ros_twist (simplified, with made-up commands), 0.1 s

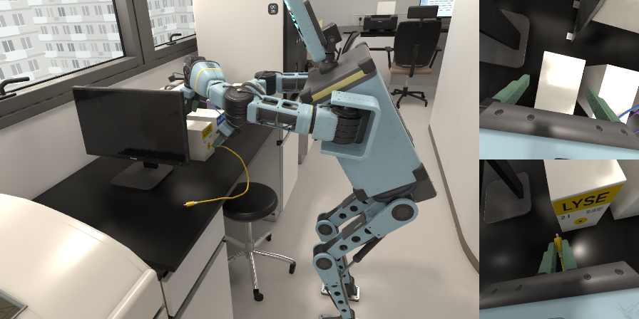R 547 102 942, 63 -4 -77, -9 -100 -2, 13. L 684 38 1042, 30 -3 -95, -11 -99 0, 110. Base. Camera 97 1281 1504, 26 -85 -45, -96 -26 -6

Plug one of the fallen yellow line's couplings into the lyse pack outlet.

right_twist: {linear: {x: 0.000, y: 0.000, z: 0.000}, angular: {x: 0.00, y: 0.00, z: 0.00}}
right_gripper: {position: 0.000}
left_twist: {linear: {x: 0.008, y: -0.025, z: -0.054}, angular: {x: 0.00, y: 0.00, z: 0.00}}
left_gripper: {position: 0.110}
cmd_vel: {linear: {x: 0.000, y: 0.000}, angular: {z: 0.00}}
